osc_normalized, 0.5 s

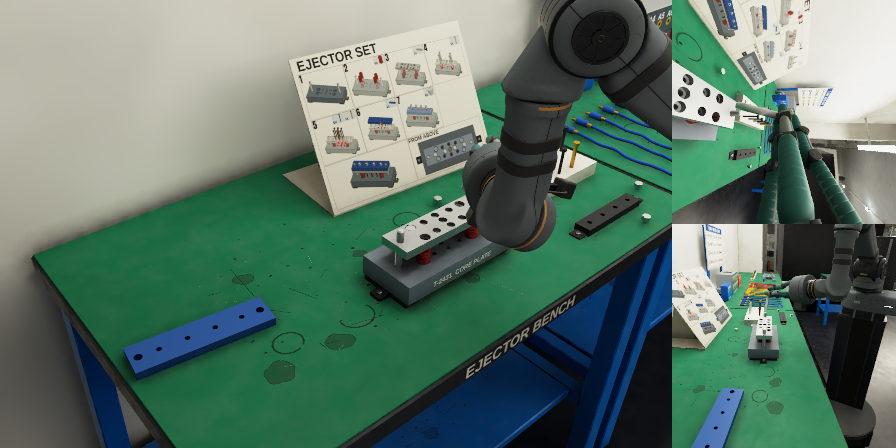R 397 -344 209, -24 -95 -22, 55 -32 77, 14. Base. Camera 790 575 722, -13 -82 -56, -99 16 0

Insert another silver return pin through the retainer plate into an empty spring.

[0.051, 0.029, -0.016, -0.071, 0.443, 0.069, 0.87, 0.000, 0.000, 0.000]
